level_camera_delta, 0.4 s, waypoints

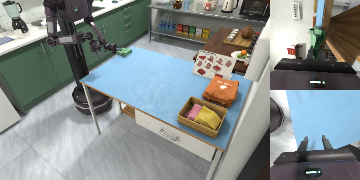R -367 803 1483, 34 91 -21, 78 -41 -48, 49. L -217 926 1829, 80 1 -60, -1 100 0, 10. Base. Camera 1739, -4 63 77, 100 6 0

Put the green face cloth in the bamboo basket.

R500500500 L524342491524499531495 B500500500
